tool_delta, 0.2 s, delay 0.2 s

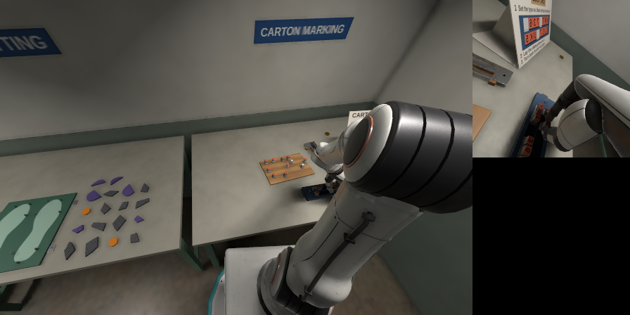R 458 672 426, 5 100 1, 100 -5 8, 1, tips 20 49 176, 23 80 178, 9 64 89, -14 61 80, -31 59 72. Base. Camera 729, 0 74 67, 100 0 0

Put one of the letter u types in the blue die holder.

R499501507500500500499t501509497i501491497m500500500r500500500l501500500
